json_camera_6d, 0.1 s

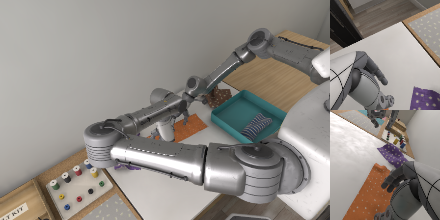R 71 81 1244, 5 77 64, -88 33 -33, 55, tips 13 15 134, 25 86 136, 6 86 135, -11 87 131. L -42 155 1057, -40 53 75, -58 -78 24, 14, tips 15 -29 134, 16 -72 135, 7 -47 80, -11 -44 71. Base. Camera 1783, -5 -71 -70
{"right": {"position": [0.071, 0.081, 1.244], "rotation": [0.464, 0.546, -0.698, -0.884, 0.330, -0.330], "gripper": 0.055, "thumb": [0.013, 0.015, 0.134], "index": [0.025, 0.086, 0.136], "middle": [0.006, 0.086, 0.135], "ring": [-0.011, 0.087, 0.131]}, "left": {"position": [-0.042, 0.155, 1.057], "rotation": [-0.704, 0.340, -0.623, -0.584, -0.777, 0.236], "gripper": 0.014, "thumb": [0.015, -0.029, 0.134], "index": [0.016, -0.072, 0.135], "middle": [0.007, -0.047, 0.080], "ring": [-0.011, -0.044, 0.071]}, "base": [0.000, 0.000, 0.000]}

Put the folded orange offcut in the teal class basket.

{"right": {"position": [0.066, 0.089, 1.251], "rotation": [0.501, 0.522, -0.690, -0.863, 0.357, -0.357], "gripper": 0.055, "thumb": [0.013, 0.016, 0.134], "index": [0.025, 0.087, 0.135], "middle": [0.006, 0.087, 0.136], "ring": [-0.011, 0.087, 0.131]}, "left": {"position": [-0.043, 0.156, 1.057], "rotation": [-0.704, 0.340, -0.623, -0.584, -0.777, 0.236], "gripper": 0.014, "thumb": [0.015, -0.028, 0.134], "index": [0.016, -0.072, 0.135], "middle": [0.007, -0.047, 0.081], "ring": [-0.011, -0.043, 0.071]}, "base": [0.000, 0.000, 0.000]}
